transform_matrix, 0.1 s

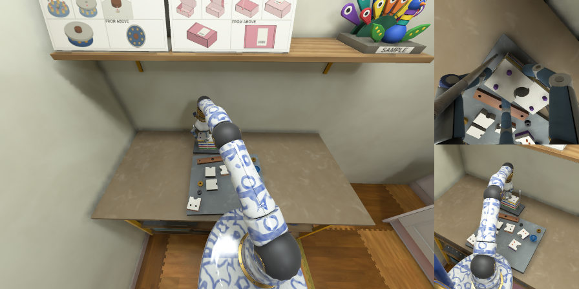R 663 256 117, 5 12 -99, 16 -98 -11, 61, tips 0 -36 146, 36 17 146, -35 19 146. Base. Camera 18 152 776, 66 1 -75, 1 -100 0
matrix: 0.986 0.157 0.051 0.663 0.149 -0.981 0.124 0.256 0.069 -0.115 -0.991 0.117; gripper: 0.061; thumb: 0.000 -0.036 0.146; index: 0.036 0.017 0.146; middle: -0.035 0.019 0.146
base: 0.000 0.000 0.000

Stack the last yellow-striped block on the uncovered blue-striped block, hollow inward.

matrix: 0.987 0.155 0.051 0.663 0.148 -0.981 0.123 0.255 0.069 -0.114 -0.991 0.115; gripper: 0.046; thumb: 0.000 -0.035 0.145; index: 0.028 0.015 0.144; middle: -0.026 0.017 0.144
